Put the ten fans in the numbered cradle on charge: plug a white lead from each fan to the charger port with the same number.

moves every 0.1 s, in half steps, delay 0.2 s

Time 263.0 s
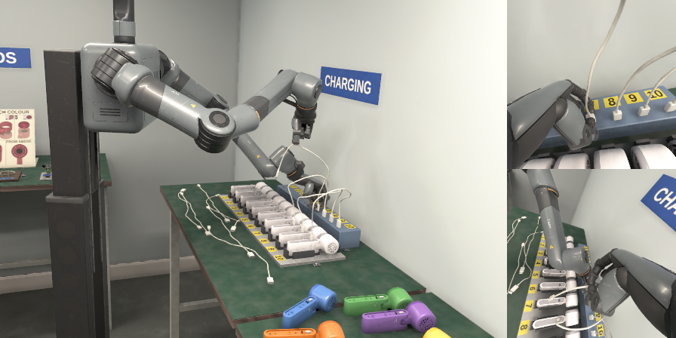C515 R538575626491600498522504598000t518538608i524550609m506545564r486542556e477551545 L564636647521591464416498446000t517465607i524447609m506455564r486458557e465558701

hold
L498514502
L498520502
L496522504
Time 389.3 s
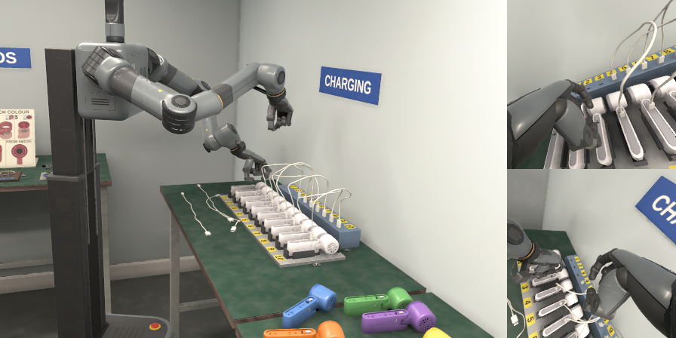C515 R522570658492600501554503584006t517531608i525562609m506544575r487541566e449547581 L509625689514597481415502447015t517476608i526432609m506456574r487459566e443550763

hold
R500500502 L500500502
B500500510
B500500527
R500498504 L498500502 B500500546
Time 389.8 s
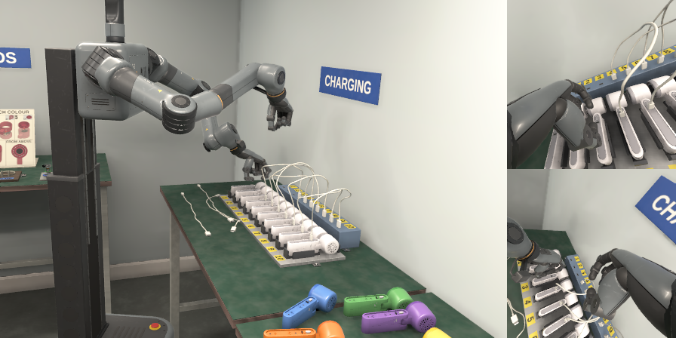C515 R522570658492600501554503584006t517531608i525562609m506544575r487541566e450547581 L509625690514597481415502447015t517475608i526432609m506456575r487459566e443550764

L499500506 B500500559
R499500508 B500500564
R498500504 L498500504 B500500561
B500500550
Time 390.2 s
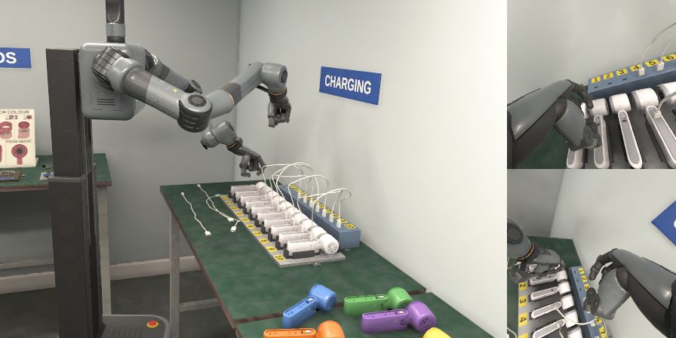C515 R522570683492600500540503592006t517531608i525562609m506544575r487541566e462547595 L503625712517597484425502434015t517475608i526432609m506456575r487459566e426550774

B500500534
L501498494 B500500514
R501500492 L503498494
hold
